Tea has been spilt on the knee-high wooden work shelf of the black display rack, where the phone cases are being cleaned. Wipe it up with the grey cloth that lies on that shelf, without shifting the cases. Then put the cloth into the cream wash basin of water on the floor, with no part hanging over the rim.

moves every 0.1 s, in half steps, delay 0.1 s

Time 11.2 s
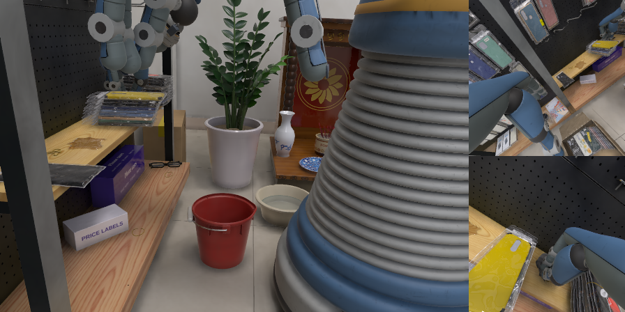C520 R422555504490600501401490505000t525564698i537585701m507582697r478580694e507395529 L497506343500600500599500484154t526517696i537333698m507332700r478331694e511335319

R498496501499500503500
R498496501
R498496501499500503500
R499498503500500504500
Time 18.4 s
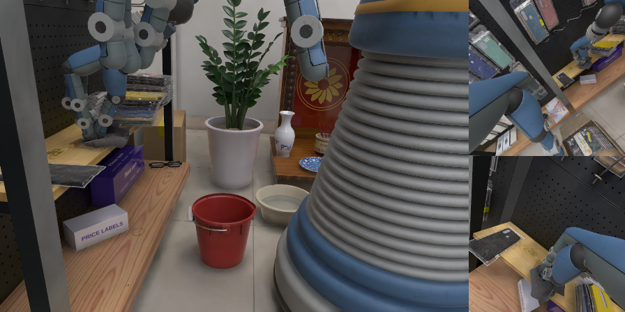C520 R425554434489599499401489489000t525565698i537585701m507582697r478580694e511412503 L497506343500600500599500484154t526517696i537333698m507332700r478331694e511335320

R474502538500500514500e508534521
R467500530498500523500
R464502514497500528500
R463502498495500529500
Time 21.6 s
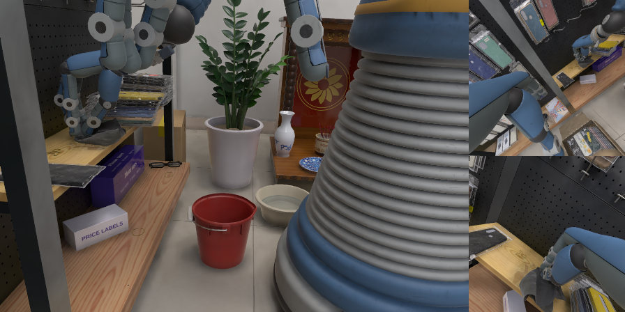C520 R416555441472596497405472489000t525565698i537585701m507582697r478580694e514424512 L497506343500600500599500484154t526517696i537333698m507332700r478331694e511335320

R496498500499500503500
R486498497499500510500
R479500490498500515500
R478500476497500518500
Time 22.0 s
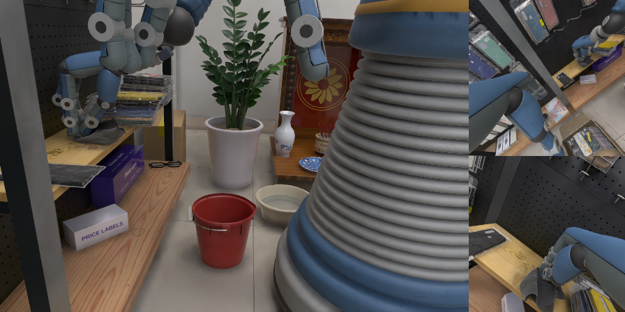C520 R414555441469595497405469489000t525565698i537585701m507582697r478580694e515425511 L497505343500600500599500484154t526517696i537333698m507332700r478331694e511334320

R482500464498500515500
R490500452e532548442
R501500445499500503500
R514500444500500496500
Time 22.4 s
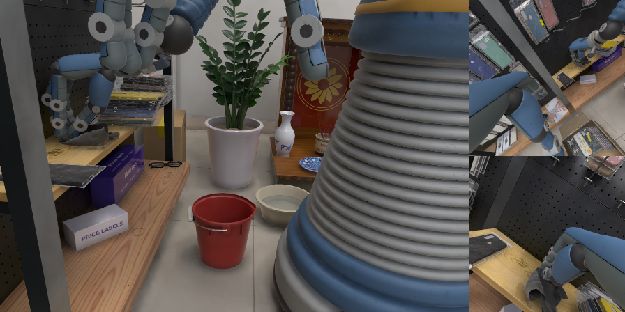C520 R410555435463593496408463490000t525565698i537585701m507582697r478580694e518431505 L497505343500600500599500484154t526517696i537333698m507332700r478331694e511335320

R523500447500500488500
R533500451500500481500
R539498456501500476500m501493498
R544498460502500473500
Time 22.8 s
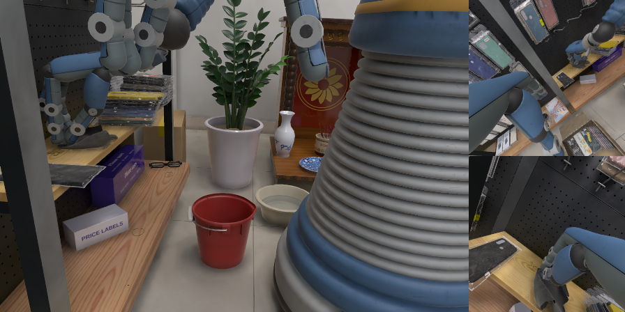C520 R413555427470595497405470490000t525565698i537585701m507582697r478580694e519431499 L497506343500600500599500484154t526517696i537333698m507332700r478331694e510335320

R548498464503500475500
R552496474502500477500
R555496486503498482500
R555496501500498486500
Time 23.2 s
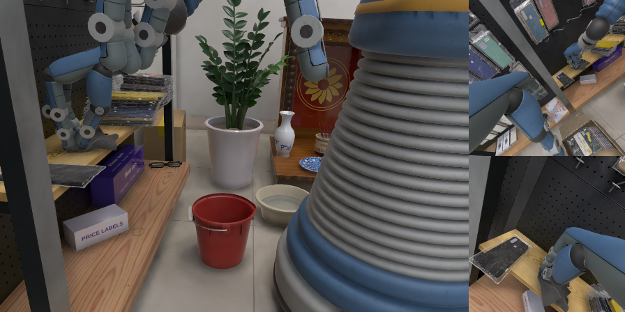C520 R422556421484599498402484490000t525565698i537585701m507582698r478580694e518426496 L497506343500600500599500484154t526517696i537333698m507332700r478331694e510335320

R550496515e488490529
R539496535501500494500e490492540
R527498547
R515498557501500497500
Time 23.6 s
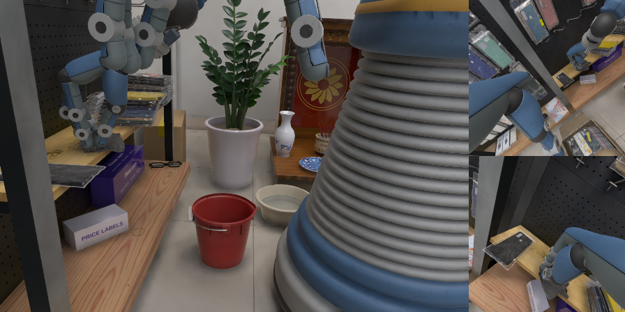C520 R430556424488599499401488489000t525565698i537585701m507582698r478580694e515422501 L497505343500600500599500484154t526517696i537333698m507332700r478331694e511334320

R509498558
R503498560
R500498559
R493496556
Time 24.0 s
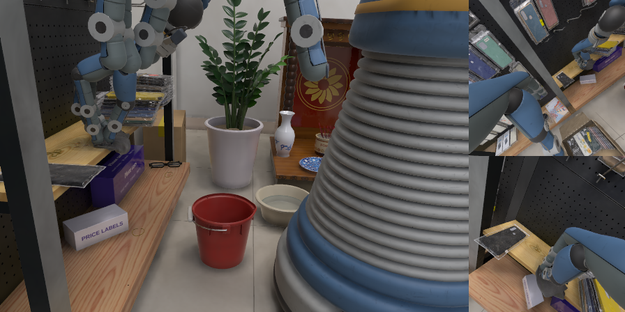C520 R431556433489599499401489489000t525565698i537585701m507582698r478580694e513420510 L497506343500600500599500484154t526517696i537333698m507332700r478331694e510335320

R483496551
R469498537500500500500
R457498522500500504500
R453498508499500513500
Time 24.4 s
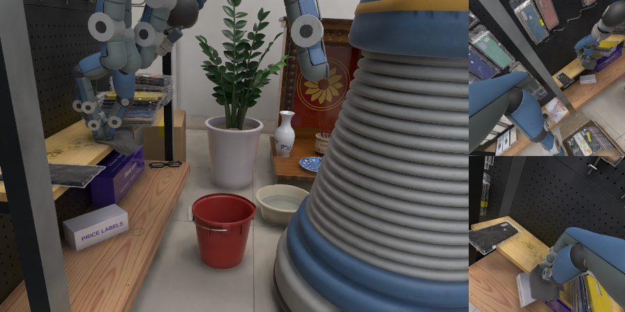C520 R427556441489599498401489489000t525565698i537585701m507582698r478580694e512418516 L497505343500600500599500484154t526517696i537333698m507332700r478331694e511335320

R452496502500502522500
R452498500498502530500e524558482
R453498497497502533500e528566480
R457500489495500534500
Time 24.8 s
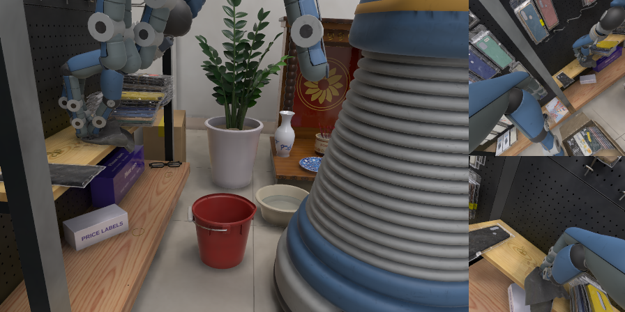C520 R418556441478597498403478489000t525565698i537585701m507582698r478580694e514423513 L497505343500600500599500484154t526517696i537333698m507332700r478331694e511335320

R462500481496500531500
R476500466
R490500452
R505500445498500501500
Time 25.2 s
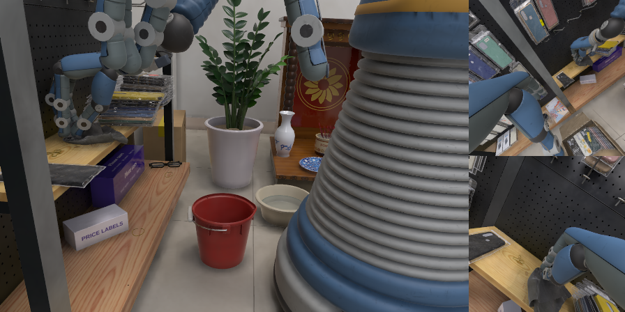C520 R410555438464593497407464490000t525565698i537585701m507582698r478580694e518431510 L497505343500600500599500484154t526517696i537333698m507332700r478331694e511335320

R518500443500500493500
R527500449500500486500
R536498453502500480500
R543498463503500475500
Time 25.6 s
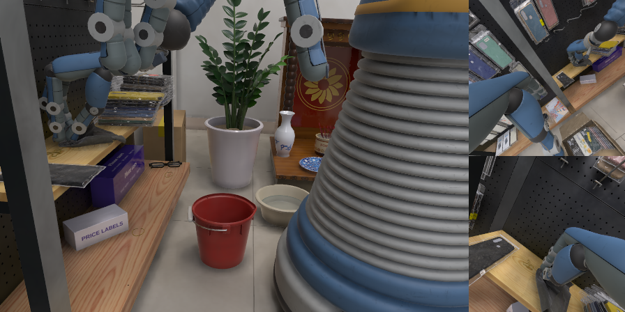C520 R413555429469595497406469490000t525565698i537585701m507582698r478580694e519432502 L497506343500600500599500484154t526517696i537333698m507332700r478331694e511335320

R549498469503500472500
R553496478502500473500
R555496489502498477500e493484504
R554496503500498486500
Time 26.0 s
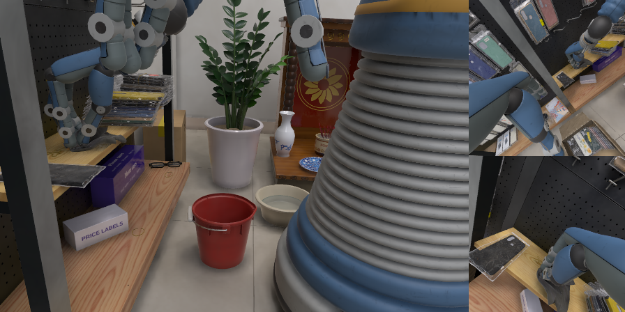C520 R421556424484599499402484490000t525565698i537585701m507582698r478580694e517427499 L497506343500600500599500484154t526517696i537333698m507332700r478331694e511335320

R545494519
R525492536
R510478541501500502500
R507452533499500510500
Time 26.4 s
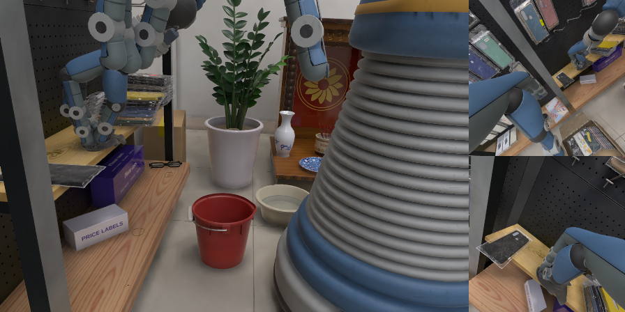C520 R428555427488599499401488489000t525565698i537585701m507582698r478580694e515423505 L497505343500600500599500484154t526517696i537333698m507332700r478331694e511334320

R515422519498500515500
R524404508498502520500e482454547
R540402507498502520500
R561412511500504514500
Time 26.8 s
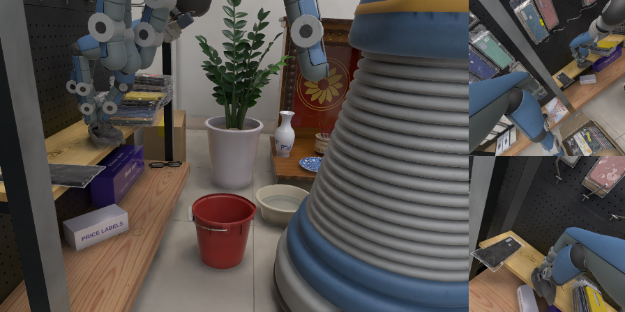C520 R430542430477597497403477490000t525565698i537585701m507582698r478580694e511416515 L497505343500600500599500484154t526517696i537333698m507332700r478331694e511334320

R585428517498508508500
R603448524500510500500e494474535
R618468529501512494500e497482528
R624478530504514491500e500492526
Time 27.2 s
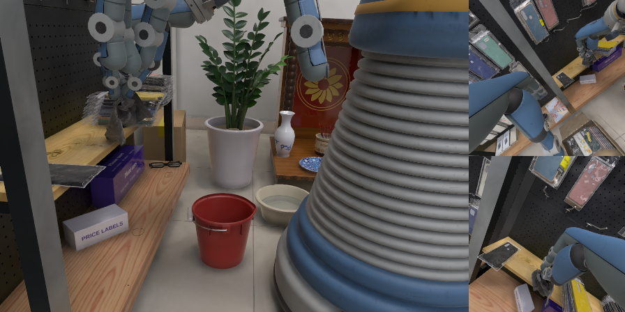C520 R445531433471596497404471495000t525565698i537585701m507582698r478580694e509409524 L497506343500600500599500484154t526517696i537333698m507332700r478331694e511335320

R624482530502514489500
R614486527502512489500
R596490524502510489500
R568492518504508491500
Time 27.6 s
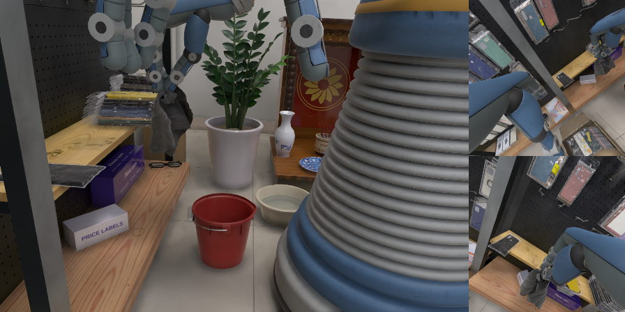C520 R466528438476597499403476502000t525565698i537585701m507582698r478580694e509408528 L497505343500600500599500484154t526517696i537333698m507332700r478331694e511335320

R544494513
R523496507
R509496504
hold
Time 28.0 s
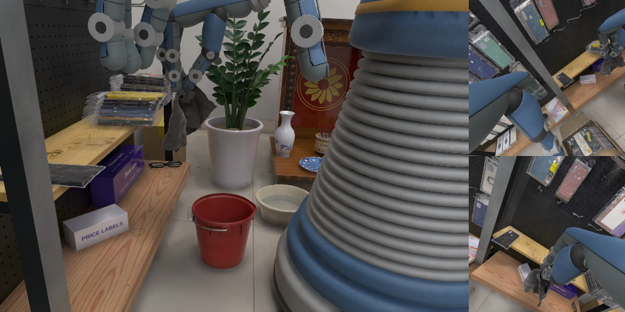C520 R473527440478598501402478504000t525565698i537585701m507582698r478580694e509408529 L497506343500600500599500484154t526517696i537333698m507332700r478331694e511335320

hold
hold
hold
hold
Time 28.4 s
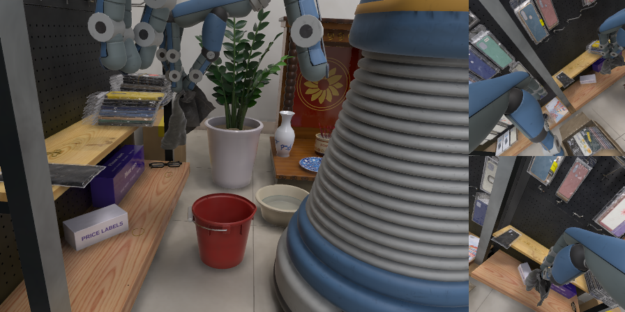C520 R473527440479598501402479504000t525565698i537585701m507582698r478580694e509408529 L497506343500600500599500484154t526517696i537333698m507332700r478331694e510335320

hold
hold
hold
hold
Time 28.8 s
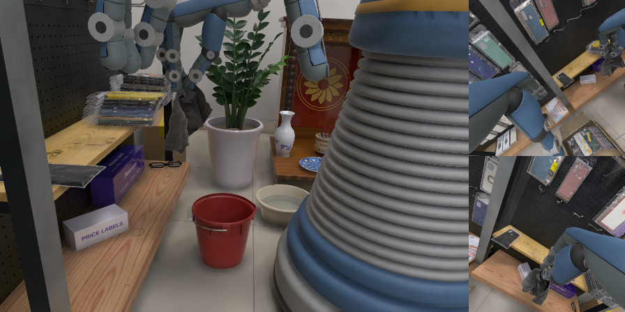C520 R473527440479598501402479504000t525565698i537585701m507582698r478580694e509408529 L497506343500600500599500484154t526517696i537333698m507332700r478331694e510335320

hold
hold
hold
hold
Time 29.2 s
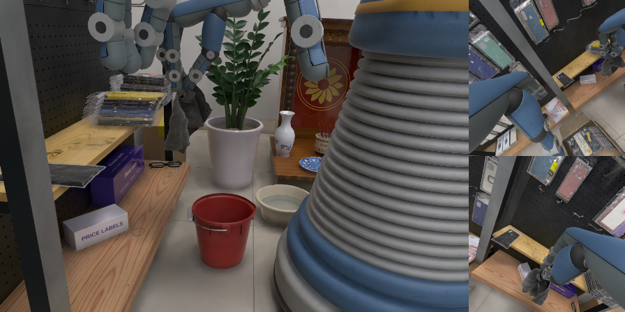C520 R473527440479598501402479504000t525565698i537585701m507582698r478580694e509407529 L497506343500600500599500484154t526517696i537333698m507332700r478331694e511335320

hold
hold
hold
hold
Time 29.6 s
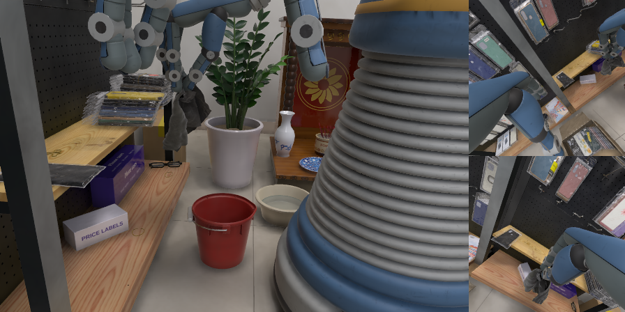C520 R473527440479598501402479504000t525565698i537585701m507582698r478580694e509408529 L497506343500600500599500484154t526517696i537333698m507332700r478331694e511335320

hold
hold
hold
hold
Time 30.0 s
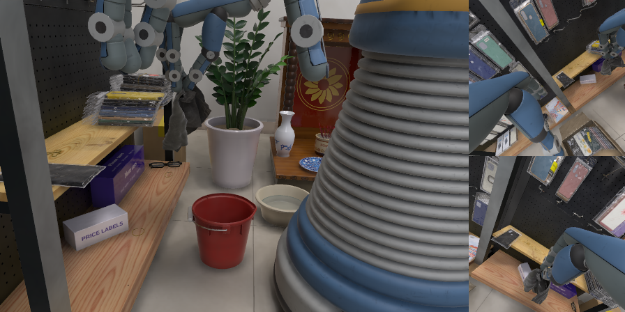C520 R473527440479598501402479504000t525565698i537585701m507582698r478580694e509408529 L497506343500600500599500484154t526517696i537333698m507332700r478331694e511335320

hold
hold
hold
hold
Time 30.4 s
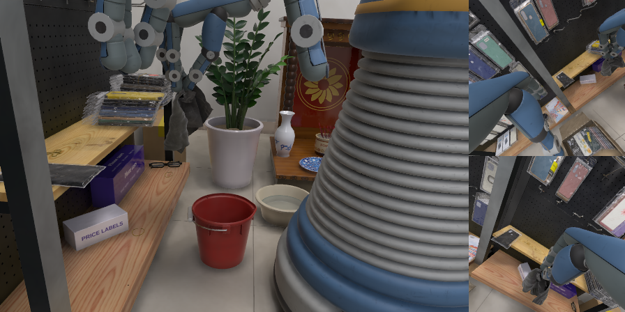C520 R473527440479598501402479504000t525565698i537585701m507582698r478580694e509408529 L497506343500600500599500484154t526517696i537333698m507332700r478331694e511335320

hold
hold
hold
hold
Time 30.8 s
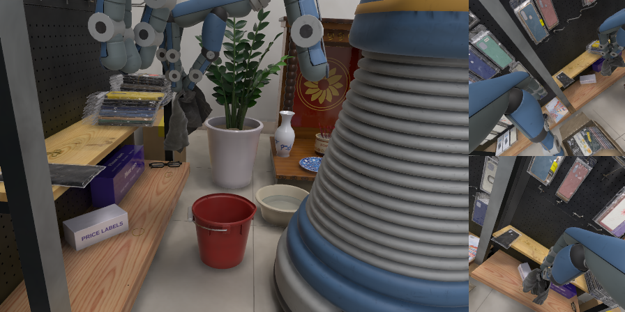C520 R473527440479598501402479504000t525565698i537585701m507582698r478580694e509408529 L497506343500600500599500484154t526517696i537333698m507332700r478331694e511335320

hold
hold
hold
hold
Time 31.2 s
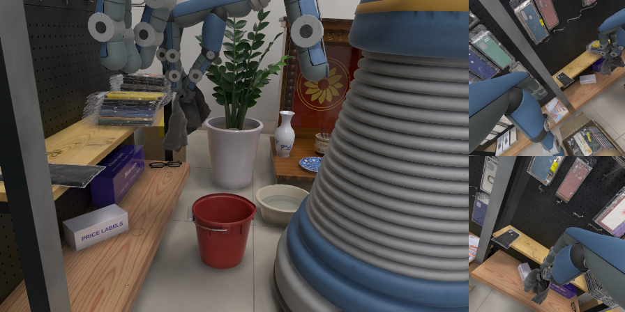C520 R473527440479598501402479504000t525565698i537585701m507582698r478580694e509408529 L497506343500600500599500484154t526517696i537333698m507332700r478331694e511335320

hold
hold
hold
hold
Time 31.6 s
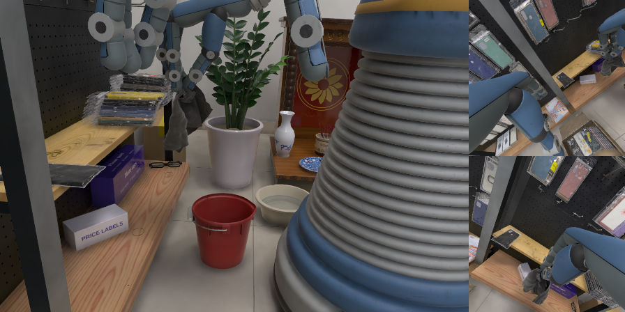C520 R473527440479598501402479504000t525565698i537585701m507582698r478580694e509408529 L497506343500600500599500484154t526517696i537333698m507332700r478331694e511335320

hold
hold
hold
hold
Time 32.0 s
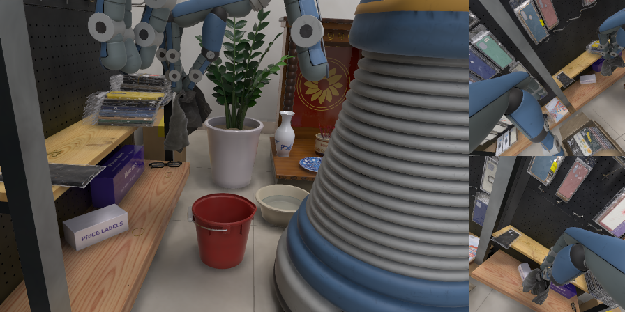C520 R473527440479598501402479504000t525565698i537585701m507582698r478580694e509408529 L497506343500600500599500484154t526517696i537333698m507332700r478331694e511335320

hold
hold
hold
R489498498
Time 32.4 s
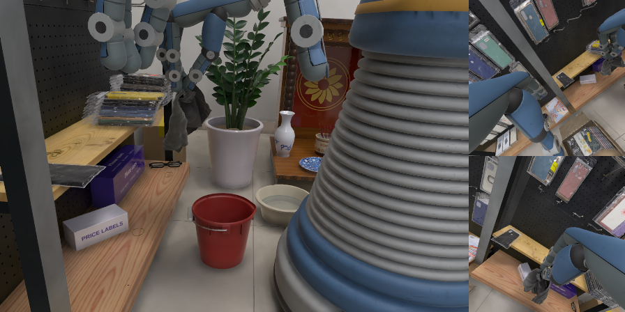C520 R473527440479598501402479504000t525565698i537585701m507582698r478580694e509408529 L497506343500600500599500484154t526517696i537333698m507332700r478331694e511335320

R475498490498496501500e501504497
R448496481499492503500e499500491
R427496471499488503500e497492488
R401496464499486503500e497494481
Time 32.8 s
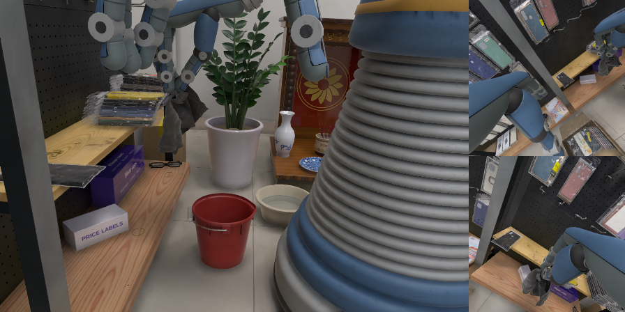C520 R468528438479598501402479502000t525565698i537585701m507582698r478580694e509408528 L497506343500600500599500484154t526517696i537333698m507332700r478331694e511335320

R388498458498484504500e497494473
R380504460499484506500e500500469
R381514467497486507500e502514463
R387532479e507534460
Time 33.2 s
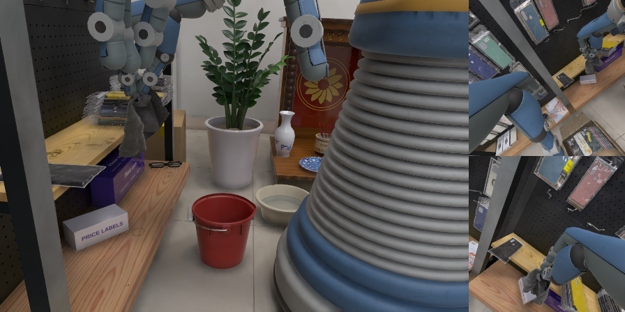C520 R448529431478598500403478492000t525565698i537585701m507582698r478580694e508406524 L497505343500600500599500484154t526517696i537333698m507332700r478331694e511335320

R400550488496494505500e513552456
R418564498497498499500e517560456
R439570501498498497500e520564457
R459568503498500494500
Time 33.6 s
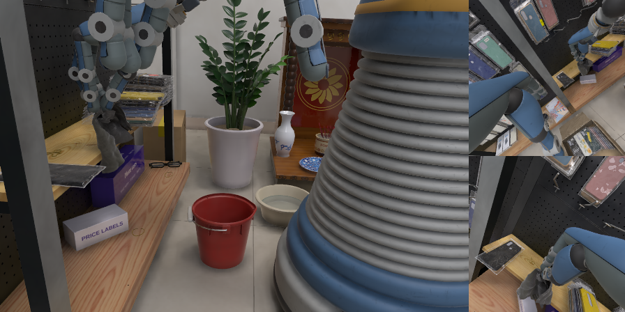C520 R431539429480598499403480489000t525565698i537585701m507582698r478580694e510411516 L497505343500600500599500484154t526517696i537333698m507332700r478331694e511335320

R475566502499500491500
R484562501499500491500
R490556504499500491500
R508538509
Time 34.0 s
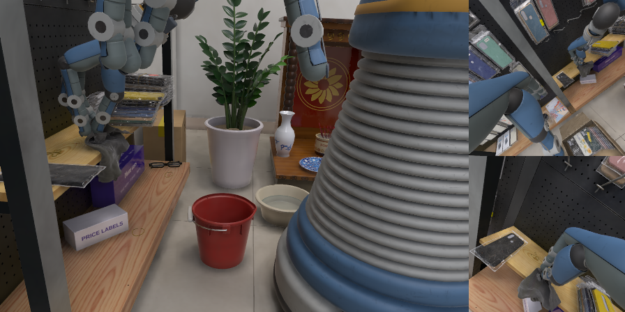C520 R426552429488599499401488489000t525565698i537585701m507582698r478580694e513420509 L497505343500600500599500484154t526517696i537333698m507332700r478331694e511334320

R526518519499502498500
R533502529
R529498538
R519500545e498502537
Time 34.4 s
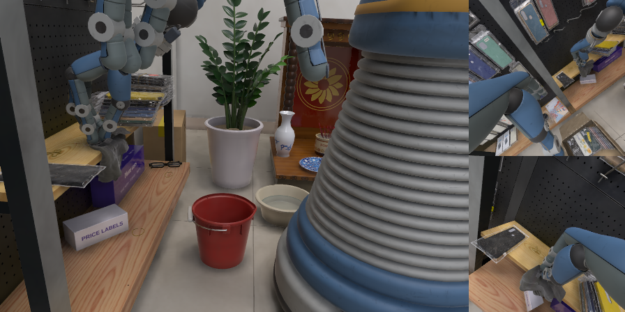C520 R429555432489599499401489489000t525565698i537585701m507582698r478580694e513422510 L497505343500600500599500484154t526517696i537333698m507332700r478331694e511334320

R511500547e499502536
R497500544
R483498537
R471498518500500500500
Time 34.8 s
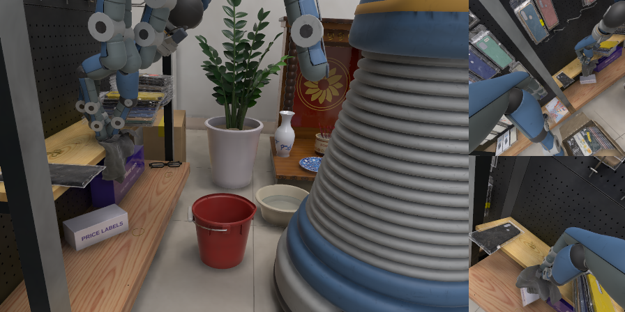C520 R430556439489599499401489489000t525565698i537585701m507582698r478580694e513421518 L497505343500600500599500484154t526517696i537333698m507332700r478331694e511335320

R465498501500500504500
R464496485501500509500
R464496478500500512500
R465496475498500515500
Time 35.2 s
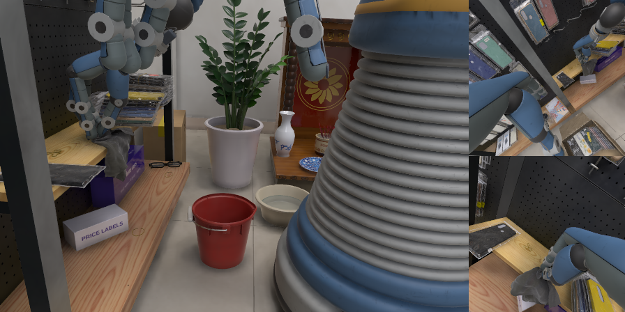C520 R424556440487599499401487489000t525565698i537585701m507582698r478580694e513422516 L497506343500600500599500484154t526517696i537333698m507332700r478331694e511335320

R466498477497500521500
R467498478496500524500
R471498476496500524500
R478498469497500518500
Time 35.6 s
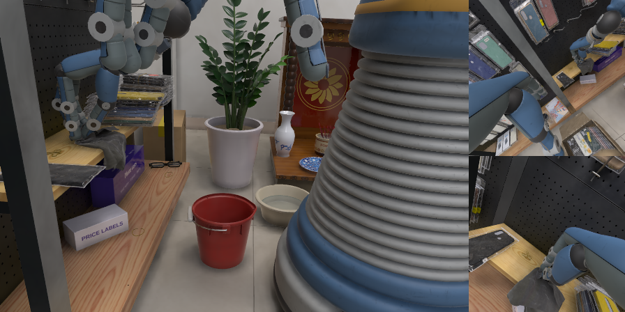C520 R417556435477597498403477489000t525565698i537585701m507582698r478580694e515426510 L497505343500600500599500484154t526517696i537333698m507332700r478331694e511335320

R491498463
R509500461501500497500
R525498468501502487500
R538498474502500480500e500494481
